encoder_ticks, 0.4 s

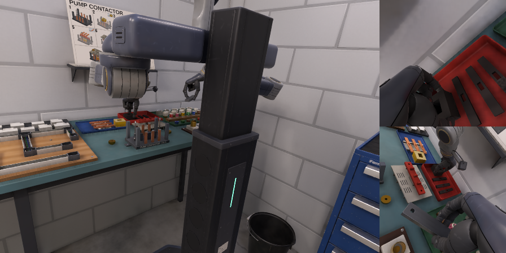R joints 90 85 -70 113 102 -74 -13, 401 -305 181, 0 1 -100, 82 58 0, 18, tips 16 29 125, 24 63 126, 6 63 125, -10 43 56, -22 42 51. L joints -11 85 -98 43 57 -64 63, 655 -80 38, 0 7 -100, -100 0 0, 28, tips 13 -17 124, 13 -76 125, 6 -45 63, -10 -43 56, -22 -41 51. Torso joints 538. Base. Camera -472 450 390, 71 -63 -31, -63 -77 9
3075,3017,1251,3333,3203,1209,1905,18,16,29,125,24,63,126,6,63,125,-10,43,56,-22,42,51,1925,3017,932,2534,2701,1319,2767,28,13,-17,124,13,-76,125,6,-45,63,-10,-43,56,-22,-41,51,538,0,0,2048

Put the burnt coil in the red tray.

3075,3019,1253,3333,3205,1208,1905,4,17,54,116,22,48,121,6,50,120,-10,43,56,-22,42,51,1925,3014,932,2533,2697,1321,2769,13,15,-42,118,18,-50,118,6,-45,63,-10,-43,56,-21,-41,51,538,0,0,2048
